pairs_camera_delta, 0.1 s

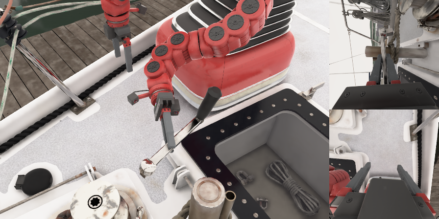R -133 -158 925, 1 69 73, -50 -63 60, 80. L 15 90 711, 14 82 -56, -19 57 80, 13. Camera 877, -1 -69 -73

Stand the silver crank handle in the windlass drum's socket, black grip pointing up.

R: position x=+0 y=+0 z=+0 | L: position x=-35 y=+11 z=-21 rotation rx=-1.9 ry=+12.4 rz=-1.4 grip=-13
